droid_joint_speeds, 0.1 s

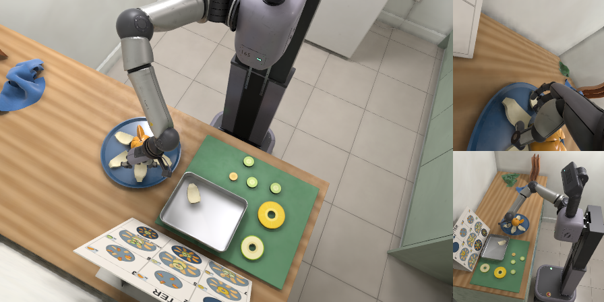R joints 106 26 42 92 -108 -71 132, 543 -172 57, 0 0 -100, 49 -87 0, 31, tips 12 9 91, 13 70 92, 5 36 62, -8 34 55. Torso joints 829. Base. Camera 800 160 1016, -42 -11 -90, -44 89 10

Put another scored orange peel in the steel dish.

[0.01, 0.01, -0.01, 0.01, 0.00, 0.01, 0.01, 0.61, 0.000, 0.000, 0.000, 0.000, 0.000, 0.000, 0.000, 0.000, 0.000, 0.000, 0.000, 0.000, 0.000, 0.000, 0.000, 0.00]
